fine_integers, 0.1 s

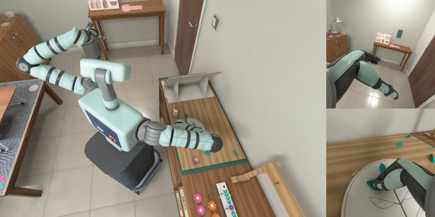R 407 -333 24, 63 21 -75, 13 -98 -17, 0, tips 13 32 105, 14 43 106, 6 37 56. L 329 387 539, 80 -17 -57, -21 -98 0, 81, tips 13 10 103, 18 -89 104, 3 -89 105. Base. Camera -171 -441 1065, 45 31 -83, 59 -81 1
40693,-33293,2381,-27605,-968,-10030,0,1281,3199,10524,1408,4328,10555,551,3690,5612,32901,38697,53946,26888,-2880,14035,8060,1271,1028,10333,1781,-8900,10427,342,-8949,10526,0,0,0

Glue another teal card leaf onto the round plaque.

40726,-33268,2329,-27607,-962,-10014,23,1281,2999,10423,1308,4728,10555,548,3688,5675,32930,38689,53942,26890,-2879,14029,8060,1270,1027,10333,1781,-8900,10427,342,-8949,10526,-2,0,-2
